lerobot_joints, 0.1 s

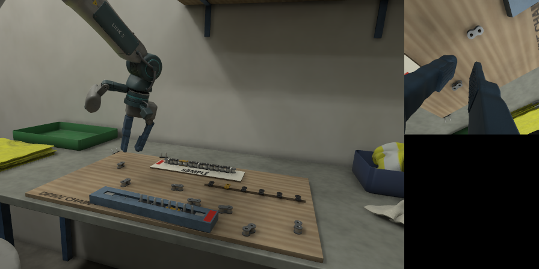R joints 24 22 104 14 59 -62, 508 -155 117, 1 22 -97, -51 84 19, 24. Torso joints 64. Base. Camera -247 -481 345, 97 13 -22, 14 -99 5
{"j1.pos": 23.9, "j2.pos": 22.5, "j3.pos": 103.8, "j4.pos": 14.1, "j5.pos": 59.3, "j6.pos": -62.1, "grip.pos": 27, "t1.pos": 64.2, "forward.pos": 0.0, "left.pos": 0.0, "turn_left.pos": 0.0}

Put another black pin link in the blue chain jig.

{"j1.pos": 20.6, "j2.pos": 23.1, "j3.pos": 102.9, "j4.pos": 16.1, "j5.pos": 54.6, "j6.pos": -51.1, "grip.pos": 27, "t1.pos": 64.2, "forward.pos": 0.0, "left.pos": 0.0, "turn_left.pos": 0.0}
